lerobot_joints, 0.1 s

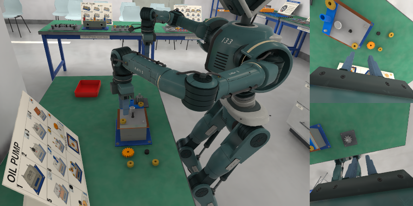R joints 100 64 -85 116 -80 101 -127, 392 -277 260, -1 0 -100, 0 -100 0, 26. L joints 89 30 -86 83 89 -93 -112, 527 139 189, 1 -1 -100, -26 96 -1, 40. Torso joints 387. Base. Camera 526 830 638, -15 -84 -52, -99 14 4
{"right_j1.pos": 100.0, "right_j2.pos": 64.3, "right_j3.pos": -85.2, "right_j4.pos": 116.2, "right_j5.pos": -79.7, "right_j6.pos": 100.6, "right_j7.pos": -127.0, "right_grip.pos": 23, "left_j1.pos": 89.1, "left_j2.pos": 30.0, "left_j3.pos": -86.0, "left_j4.pos": 83.0, "left_j5.pos": 88.6, "left_j6.pos": -92.9, "left_j7.pos": -111.7, "left_grip.pos": 37, "t1.pos": 387.1, "forward.pos": 0.0, "left.pos": 0.0, "turn_left.pos": 0.0}

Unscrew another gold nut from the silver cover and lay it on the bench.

{"right_j1.pos": 100.0, "right_j2.pos": 64.3, "right_j3.pos": -85.2, "right_j4.pos": 116.2, "right_j5.pos": -79.7, "right_j6.pos": 100.6, "right_j7.pos": -126.9, "right_grip.pos": 23, "left_j1.pos": 88.9, "left_j2.pos": 26.6, "left_j3.pos": -85.4, "left_j4.pos": 81.0, "left_j5.pos": 87.9, "left_j6.pos": -93.2, "left_j7.pos": -133.4, "left_grip.pos": 37, "t1.pos": 387.1, "forward.pos": -0.2, "left.pos": -0.1, "turn_left.pos": 0.0}
